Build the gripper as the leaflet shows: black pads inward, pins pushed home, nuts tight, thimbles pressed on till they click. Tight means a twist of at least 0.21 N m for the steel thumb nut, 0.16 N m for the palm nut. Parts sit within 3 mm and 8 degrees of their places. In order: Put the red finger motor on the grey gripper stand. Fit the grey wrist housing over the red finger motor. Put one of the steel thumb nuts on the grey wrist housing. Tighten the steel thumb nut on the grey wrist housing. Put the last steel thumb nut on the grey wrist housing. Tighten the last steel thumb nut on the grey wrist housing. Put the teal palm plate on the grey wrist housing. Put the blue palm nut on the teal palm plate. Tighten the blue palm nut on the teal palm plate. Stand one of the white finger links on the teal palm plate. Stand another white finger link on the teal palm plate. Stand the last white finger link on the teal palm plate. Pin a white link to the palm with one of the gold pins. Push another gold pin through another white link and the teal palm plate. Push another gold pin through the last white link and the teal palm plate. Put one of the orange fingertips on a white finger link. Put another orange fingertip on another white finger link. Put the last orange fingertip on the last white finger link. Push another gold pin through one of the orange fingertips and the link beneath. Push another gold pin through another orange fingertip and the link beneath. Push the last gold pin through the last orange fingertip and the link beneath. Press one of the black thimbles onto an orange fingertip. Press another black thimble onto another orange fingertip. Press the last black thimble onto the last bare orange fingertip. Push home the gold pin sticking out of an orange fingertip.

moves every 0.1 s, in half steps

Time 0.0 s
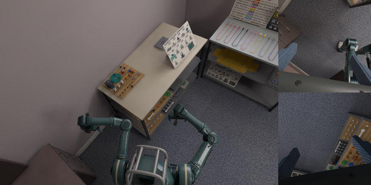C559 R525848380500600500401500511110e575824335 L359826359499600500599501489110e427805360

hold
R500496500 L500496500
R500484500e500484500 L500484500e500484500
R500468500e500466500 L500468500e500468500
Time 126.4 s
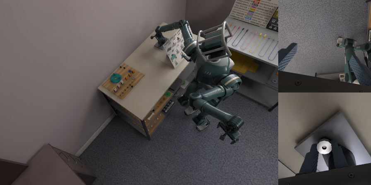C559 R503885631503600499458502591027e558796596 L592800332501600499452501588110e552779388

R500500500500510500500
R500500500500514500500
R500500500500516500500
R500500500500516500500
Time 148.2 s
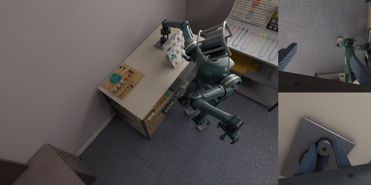C559 R522884653500600500599500512033e562802597 L592800332501600499452501588110e552778388

R500500500501480502500e506504500
R500502500500562500500
R502502501499604498500
R502502501499610498500e494494500
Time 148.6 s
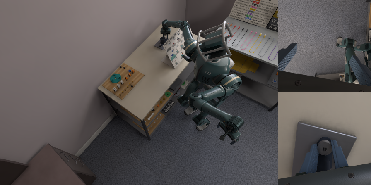C559 R521884653500600500596500470028e562801597 L592800332501600499452501588110e552778388

R502502499500610500500
R500502500500612500500
R500502500498612499500
R501502502498612499500e491498498
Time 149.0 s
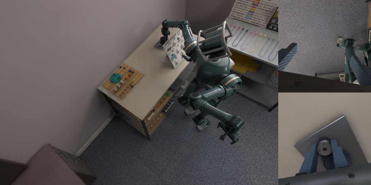C559 R522884653500600500553500415028e561799597 L592800332501600499452501588110e552778388

R501502502500610500500
R499502502500602500506
R499502502500552500500
R499502502500496500500
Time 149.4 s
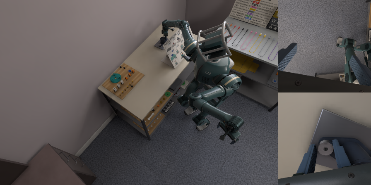C559 R522885653500600500493500400034e560798597 L592800332501600499452501588110e552779388

R500500500500468500500
R499498498500462500500
R499500498500462500500
R500500500500458500500
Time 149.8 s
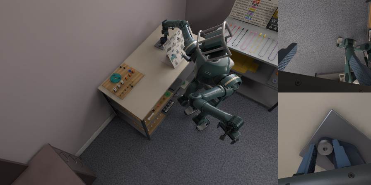C559 R521885653500600500520500402034e560799597 L592800332501600499452501588110e552779388

R501500502502434499500e510512499
R501500502502406501500
R500500500501392502500
R500498500500388500500
